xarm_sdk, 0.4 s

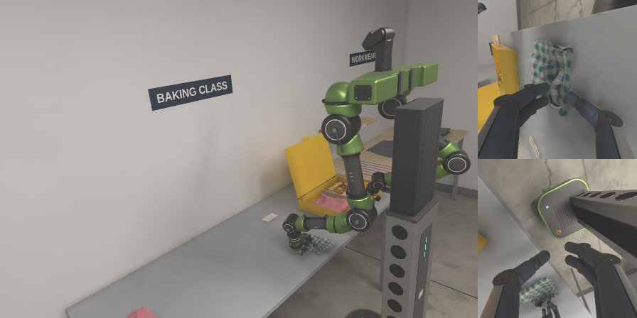R 170 -171 104, -9 25 -96, -94 31 17, 22, tips 0 -20 145, 12 20 146, -12 19 147. L 331 137 37, 9 -77 -64, -4 64 -77, 24, tips 0 21 146, 12 -20 147, -12 -20 146. Base. Camera -563 1288 1040, 72 -61 -32, -67 -74 -10
right.set_servo_cartesian([169.7, -171.3, 104.3, 170.2, 11.8, -110.0])
right.set_gripper_position(149)
right.move_thumb(0.0, -20.0, 145.4)
right.move_index(11.5, 19.5, 146.5)
right.move_middle(-11.5, 18.7, 146.8)
left.set_servo_cartesian([331.3, 136.9, 37.0, -129.6, 1.6, -174.9])
left.set_gripper_position(161)
left.move_thumb(0.0, 21.0, 145.5)
left.move_index(11.5, -20.0, 146.5)
left.move_middle(-11.5, -20.1, 146.4)
base.move(0.0, 0.0, 0.0)

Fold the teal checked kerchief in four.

right.set_servo_cartesian([169.9, -171.6, 104.2, 170.2, 11.9, -110.1])
right.set_gripper_position(150)
right.move_thumb(0.0, -20.0, 145.5)
right.move_index(11.5, 19.6, 146.5)
right.move_middle(-11.5, 18.5, 146.8)
left.set_servo_cartesian([329.2, 157.6, 51.5, -132.9, 1.3, -175.0])
left.move_index(11.5, -20.1, 146.6)
left.move_middle(-11.5, -19.7, 146.3)
base.move(0.0, -0.1, 0.0)
